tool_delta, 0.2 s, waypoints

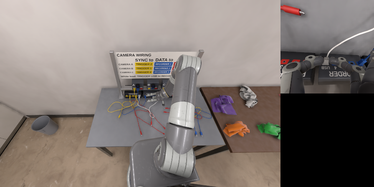R 195 937 672, -10 90 43, -99 -6 -11, 13, tips 0 -22 158, 30 126 155, 0 15 160, -30 126 155. Base. Camera 988, 0 79 62, 100 0 0

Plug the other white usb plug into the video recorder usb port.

R521501471500500499514t500496500i500500500m500510500r500499501 B500500500
